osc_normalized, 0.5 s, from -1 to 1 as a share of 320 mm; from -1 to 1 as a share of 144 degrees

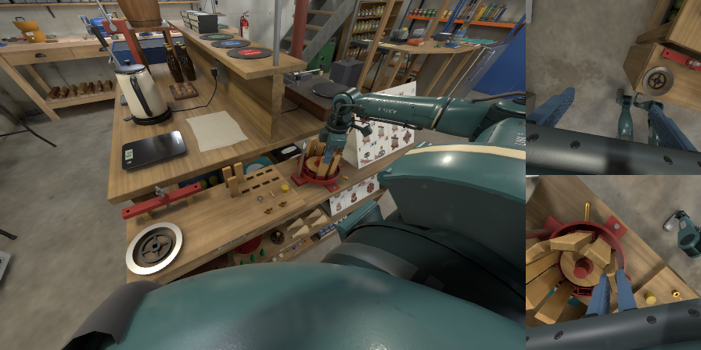R 357 -514 139, 0 0 -100, -74 67 0, 11. L 482 332 408, 0 0 -100, 0 -100 0, 110. Base. Head -35 46. Camera 95 -46 557, 56 -40 -72, -58 -82 0

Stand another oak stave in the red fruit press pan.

[0.001, 0.007, 0.044, 0.000, 0.000, 0.000, 0.53, 0.000, 0.000, 0.000, 0.000, 0.000, 0.000, -1.00, 0.000, 0.000, 0.000, 0.000, 0.000]
